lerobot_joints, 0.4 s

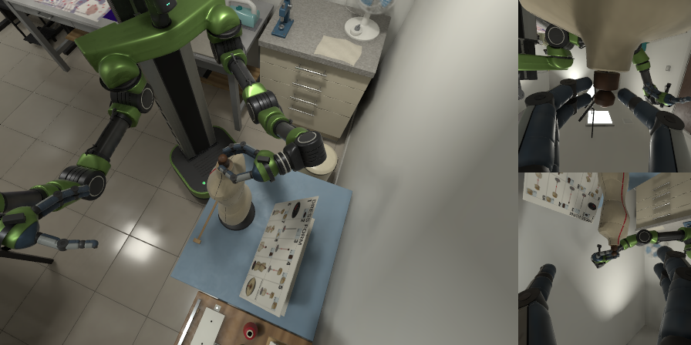R joints 51 85 70 77 -103 -139, 554 -487 1328, 23 85 -47, -97 22 -9, 126, tips 0 -73 146, 12 72 147, -12 71 147. L joints -14 87 38 82 -94 -152, 607 -134 1274, -78 -58 -21, 60 -80 0, 32, tips 0 25 146, 12 -24 147, -12 -24 147. Torso joints 392. Base. Camera 928 -276 1921, -33 27 -91, 62 79 1
{"right_j1.pos": 51.5, "right_j2.pos": 84.8, "right_j3.pos": 69.7, "right_j4.pos": 76.9, "right_j5.pos": -103.2, "right_j6.pos": -139.2, "right_grip.pos": 100, "right_thumb_x.pos": 0.0, "right_thumb_y.pos": -72.9, "right_thumb_z.pos": 145.6, "right_index_x.pos": 11.5, "right_index_y.pos": 72.4, "right_index_z.pos": 146.6, "right_middle_x.pos": -11.5, "right_middle_y.pos": 71.5, "right_middle_z.pos": 146.7, "left_j1.pos": -14.1, "left_j2.pos": 87.3, "left_j3.pos": 38.5, "left_j4.pos": 81.7, "left_j5.pos": -94.3, "left_j6.pos": -152.5, "left_grip.pos": 26, "left_thumb_x.pos": 0.0, "left_thumb_y.pos": 25.4, "left_thumb_z.pos": 145.6, "left_index_x.pos": 11.5, "left_index_y.pos": -24.0, "left_index_z.pos": 146.9, "left_middle_x.pos": -11.5, "left_middle_y.pos": -24.1, "left_middle_z.pos": 146.9, "t1.pos": 391.6, "forward.pos": 0.0, "left.pos": 0.0, "turn_left.pos": 0.0}

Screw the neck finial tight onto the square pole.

{"right_j1.pos": 51.5, "right_j2.pos": 84.8, "right_j3.pos": 69.7, "right_j4.pos": 76.9, "right_j5.pos": -103.2, "right_j6.pos": -139.2, "right_grip.pos": 100, "right_thumb_x.pos": 0.0, "right_thumb_y.pos": -72.9, "right_thumb_z.pos": 145.6, "right_index_x.pos": 11.5, "right_index_y.pos": 73.2, "right_index_z.pos": 146.6, "right_middle_x.pos": -11.5, "right_middle_y.pos": 71.8, "right_middle_z.pos": 146.6, "left_j1.pos": -12.6, "left_j2.pos": 69.9, "left_j3.pos": 81.1, "left_j4.pos": 62.0, "left_j5.pos": -85.3, "left_j6.pos": -123.9, "left_grip.pos": 26, "left_thumb_x.pos": 0.0, "left_thumb_y.pos": 25.7, "left_thumb_z.pos": 145.6, "left_index_x.pos": 11.5, "left_index_y.pos": -24.1, "left_index_z.pos": 146.9, "left_middle_x.pos": -11.5, "left_middle_y.pos": -24.2, "left_middle_z.pos": 146.8, "t1.pos": 391.6, "forward.pos": 0.0, "left.pos": 0.0, "turn_left.pos": 0.0}
